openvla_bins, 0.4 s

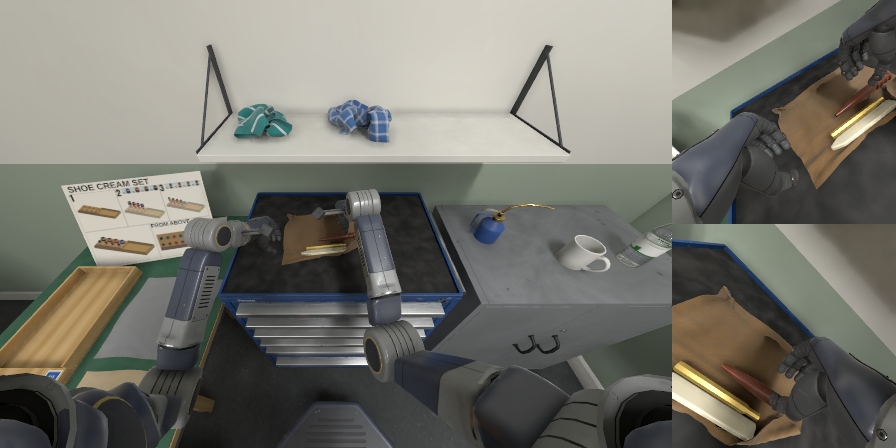R 22 9 742, -1 65 76, -20 -74 64, 30, tips 15 25 124, 21 70 125, 4 70 125, -13 70 122, -28 72 110. L -185 60 677, 24 62 75, -7 78 -63, 31, tips 15 -24 125, 21 -70 125, 4 -70 125, -12 -70 121, -27 -72 109. Base. Head 0 46. Camera 1549, 0 -70 -72

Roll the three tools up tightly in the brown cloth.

124 133 127 121 135 135 82 128 128 128 128 128 128 128 128 128 128 128 128 128 128 128 130 134 125 122 121 118 82 128 128 128 128 128 128 128 128 128 128 128 128 128 128 128 128 128 128 128 128
